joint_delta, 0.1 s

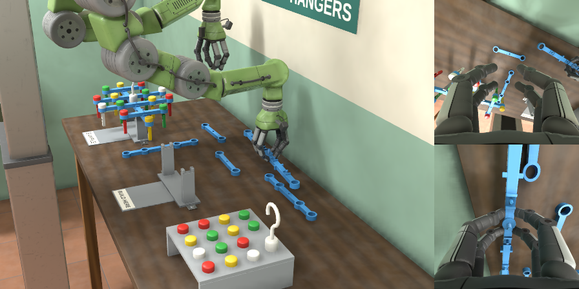R joints -16 18 33 36 147 105 -17, 572 -57 858, 0 0 -100, -100 0 0, 8, tips 19 -7 144, 18 18 145, -18 14 145, -18 -10 145. L joints 7 -15 90 37 121 147 -135, 504 248 1060, 0 0 -100, 35 -94 0, 32, tips 18 24 146, 18 -24 146, -18 -24 146, -18 24 146. Torso joints 815. Base. Camera -151 -1409 1584, 34 84 -41, 93 -38 0

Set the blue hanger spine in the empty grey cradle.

R501500503499497506496492t500539467i500445450m500445447r500551450 L500501498500500499501501t500500500i500500500m500500500r500500500 B500500500
